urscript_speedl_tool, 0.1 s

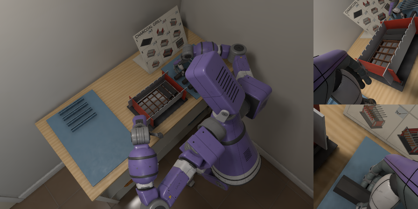R 185 1187 863, 29 90 -32, -61 43 66, 27, tips 15 27 124, 23 68 125, 6 68 125, -10 40 60. L -55 970 364, 0 100 0, 16 0 -99, 28, tips 15 -25 125, 23 -68 126, 6 -68 126, -10 -40 66. Base. Camera 1222, 1 89 46, 100 -1 0

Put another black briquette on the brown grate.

speedl(in_tool([0.000, -0.039, -0.081, 0.00, 0.00, 0.00]), a=5) # right
rq_move(224) # right
set_thumb([0.000, 0.000, 0.000]) # right
set_index([0.000, 0.000, 0.000]) # right
set_middle([0.000, 0.000, 0.000]) # right
set_ring([0.000, 0.000, 0.000]) # right
speedl(in_tool([0.000, 0.000, 0.000, 0.00, 0.00, 0.00]), a=5) # left
rq_move(181) # left
set_thumb([0.000, 0.000, 0.000]) # left
set_index([0.000, 0.000, 0.000]) # left
set_middle([0.000, 0.000, 0.000]) # left
set_ring([0.000, 0.000, 0.000]) # left
set_base([0.000, 0.000, 0.00])
